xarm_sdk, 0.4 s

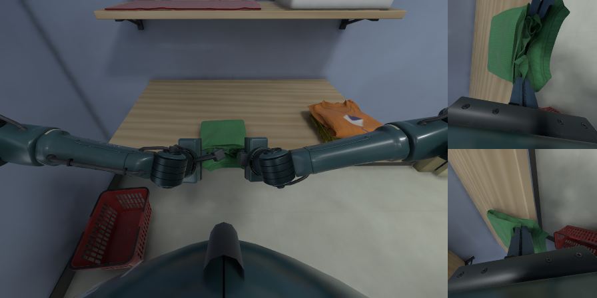R 485 -65 801, 76 18 -63, -64 -1 -77, 2. L 480 67 801, 75 -19 -63, -64 0 -77, 4. Base. Head 0 45. Camera 110 0 1199, 71 0 -71, 0 -100 0
right.set_servo_cartesian([484.6, -65.0, 801.2, -129.2, 6.4, -81.5])
right.set_gripper_position(18)
left.set_servo_cartesian([479.5, 67.3, 801.4, -129.6, -6.9, -98.3])
left.set_gripper_position(28)
base.move(0.0, 0.0, 0.0)
head.move(0.0, 45.0)

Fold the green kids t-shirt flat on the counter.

right.set_servo_cartesian([480.0, -64.8, 799.2, -129.4, 6.3, -81.6])
right.set_gripper_position(28)
left.set_servo_cartesian([474.2, 67.3, 800.5, -129.9, -6.9, -98.3])
left.set_gripper_position(39)
